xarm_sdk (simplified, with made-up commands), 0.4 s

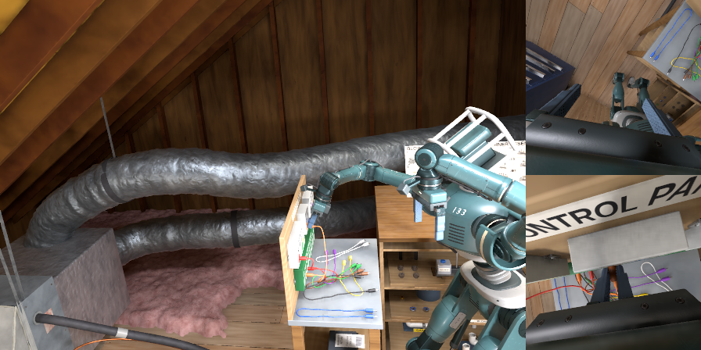R 542 -318 234, 41 -14 -90, -34 -94 -1, 13. L 327 251 449, 0 0 -100, 0 -100 0, 110. Base. Camera 886 1316 1038, -10 -94 -32, -98 14 -11
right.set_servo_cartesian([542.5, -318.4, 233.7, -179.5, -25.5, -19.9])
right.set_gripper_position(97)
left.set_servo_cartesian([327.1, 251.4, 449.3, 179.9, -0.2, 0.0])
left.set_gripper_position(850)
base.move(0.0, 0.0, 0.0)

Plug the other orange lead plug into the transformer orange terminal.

right.set_servo_cartesian([545.1, -319.4, 231.7, -179.5, -25.6, -19.9])
right.set_gripper_position(4)
left.set_servo_cartesian([331.1, 250.3, 448.2, 180.0, 0.0, 0.0])
base.move(0.8, -0.3, 0.0)
